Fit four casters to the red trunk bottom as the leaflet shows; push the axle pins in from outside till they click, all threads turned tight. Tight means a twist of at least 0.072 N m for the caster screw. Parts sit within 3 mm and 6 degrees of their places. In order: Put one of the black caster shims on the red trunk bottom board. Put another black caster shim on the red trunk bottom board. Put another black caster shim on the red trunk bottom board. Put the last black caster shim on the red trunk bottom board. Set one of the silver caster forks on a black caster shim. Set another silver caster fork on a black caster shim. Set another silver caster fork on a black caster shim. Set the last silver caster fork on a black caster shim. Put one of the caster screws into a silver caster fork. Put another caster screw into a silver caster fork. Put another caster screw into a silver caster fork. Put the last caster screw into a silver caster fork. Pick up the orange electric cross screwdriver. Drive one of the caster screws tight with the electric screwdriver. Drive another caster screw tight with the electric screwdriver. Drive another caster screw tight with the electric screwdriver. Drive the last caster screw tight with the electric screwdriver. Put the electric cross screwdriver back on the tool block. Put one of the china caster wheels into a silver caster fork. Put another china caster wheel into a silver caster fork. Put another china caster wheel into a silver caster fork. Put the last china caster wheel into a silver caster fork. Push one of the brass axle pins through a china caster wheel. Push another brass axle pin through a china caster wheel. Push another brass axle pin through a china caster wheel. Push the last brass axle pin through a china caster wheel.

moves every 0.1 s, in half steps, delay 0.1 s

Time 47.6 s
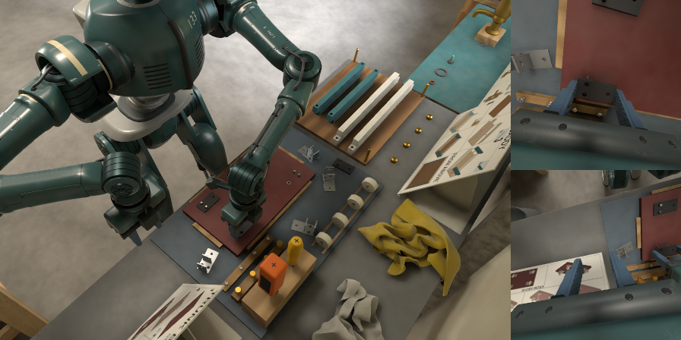C554 R444699350500600500566500575044e370649342 L495735373499600501566500575060e530663438

L500510500500498500500
L500510500
hold
hold
hold
L502510500
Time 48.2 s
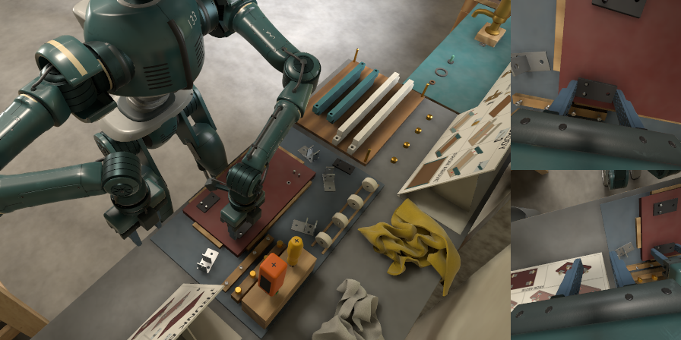C554 R444699350500600500566500575044e370649342 L495737373499600501566500575060e529664438

L502518500500500500513
L500514500
hold
hold
L502496502
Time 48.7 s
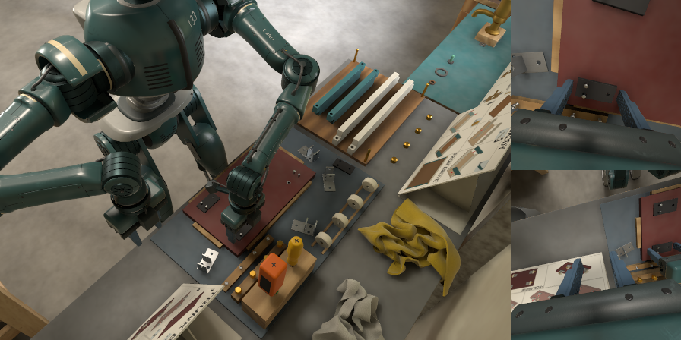C554 R444699350500600500566500575044e370649342 L495739373499600500566500575073e529666438

L510468508e514476505
L521442517500496500500e529460517
L549446536500480500503e550464542
L574464555500460500500e564474563
L587482565500444500500
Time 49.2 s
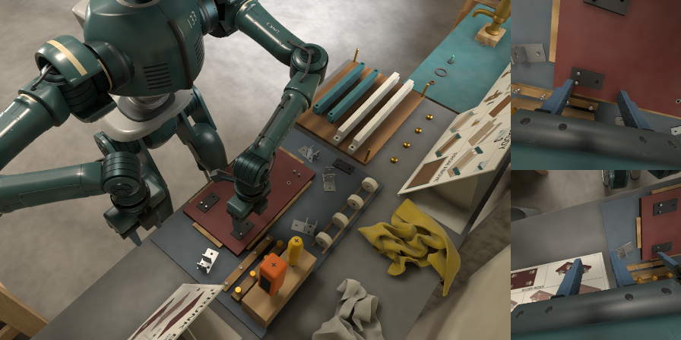C554 R444699350500600500566500575044e370649342 L501730378500600500561500579076e535659443

L591494568502436500500
L593500568502432500500
L593500568502432500500
L593500570500432500500e537490584
L593500570500432498500
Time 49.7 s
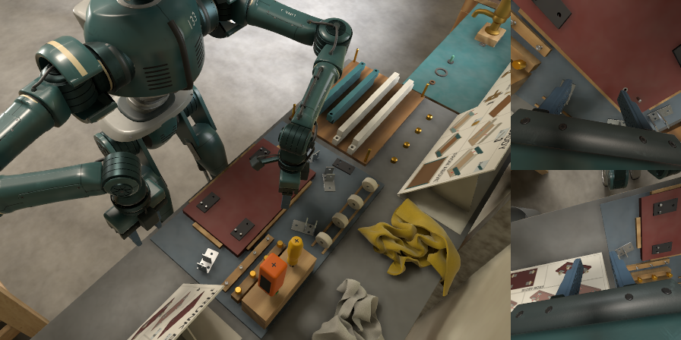C554 R444699350500600500566500575044e370649342 L526728396499600500505500600076e551658466

L595500570502432498500
L593500570502432500500
L593500568500432500500
L593502568500434500500e507496568
L586516561500444500500e504496554
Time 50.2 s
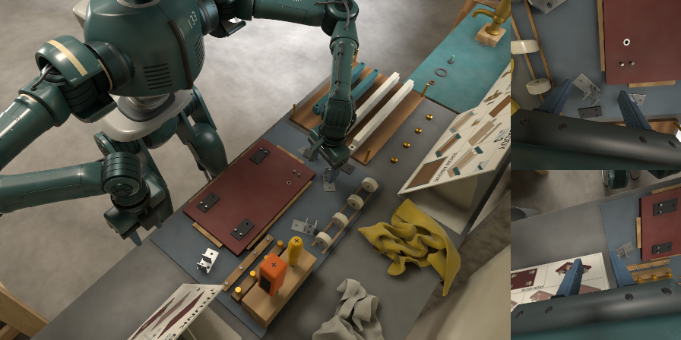C554 R444699350500600500566500575044e370649342 L552728415500600500443500582076e557656489

L572530553500458498500
L553546538502476498500
L535556525
L518540513500500500500
hold
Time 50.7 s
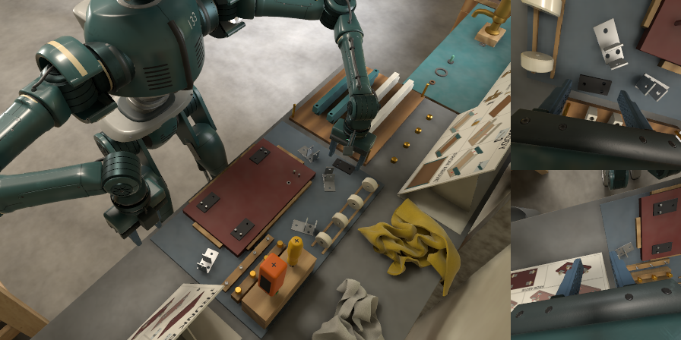C554 R444699350500600500566500575044e370649342 L569737428500600501419500559076e558659499

hold
hold
hold
hold
L498508500
L498516500
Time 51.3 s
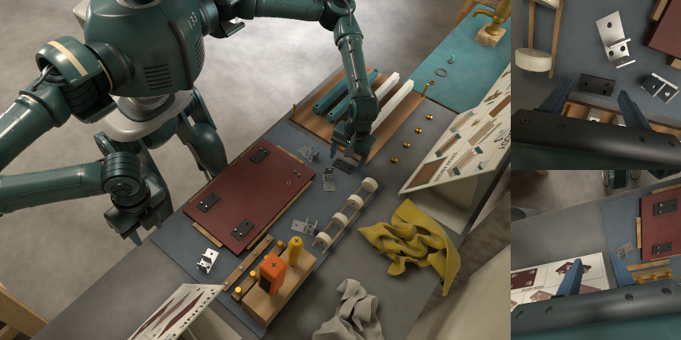C554 R444699350500600500566500575044e370649342 L570739429501600500420500559076e557660499

L498522502
L500522502
L500514500
hold
hold
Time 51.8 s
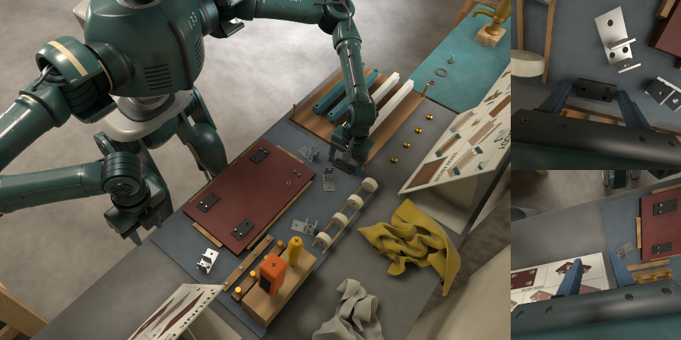C554 R444699350500600500566500575044e370649342 L570744429501600500420500559076e557662498

L500500500500500500476
hold
hold
hold
hold
hold
